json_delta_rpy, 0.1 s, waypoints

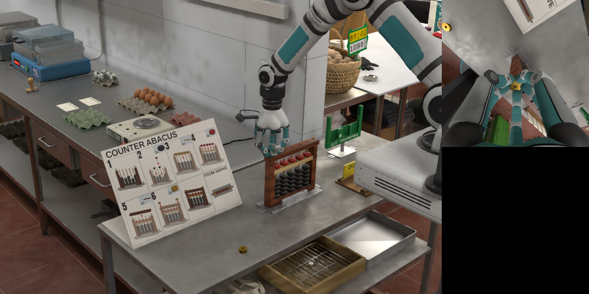R 619 62 205, 0 0 -100, 3 -100 0, 17, tips 0 -17 146, 15 -7 146, 13 11 146, -7 15 146, -13 -10 145. Base. Camera -635 1212 987, 73 -55 -41, -61 -79 0

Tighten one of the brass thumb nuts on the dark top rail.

{"arm": {"position": {"x": -0.4, "y": -0.5, "z": 1.1}, "rotation": {"roll": -0.1, "pitch": 0.0, "yaw": -6.2}, "grip": 0.01, "thumb": {"thumb_x": 1.0, "thumb_y": 23.0, "thumb_z": -16.0}, "index": {"index_x": -30.0, "index_y": 13.0, "index_z": -24.0}, "middle": {"middle_x": -28.0, "middle_y": -20.0, "middle_z": -25.0}, "ring": {"ring_x": 13.4, "ring_y": -29.2, "ring_z": -23.5}, "little": {"little_x": 27.5, "little_y": 12.1, "little_z": -21.5}}, "base": {"forward": 0.4, "left": 0.0, "turn_left": 0.0}}
